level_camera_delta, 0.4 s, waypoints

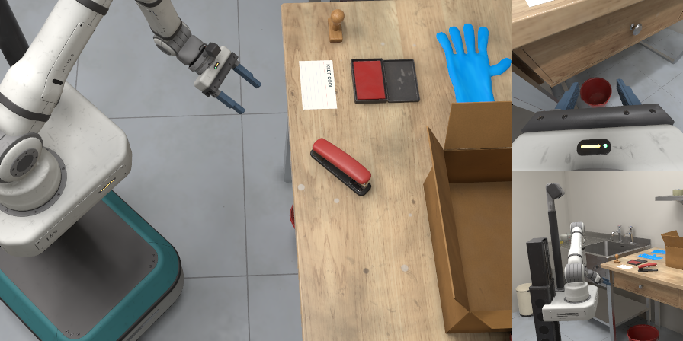R -15 1489 895, 77 50 -40, -47 0 -88, 70. Camera 1566, 0 90 43, 100 0 0

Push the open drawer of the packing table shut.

done
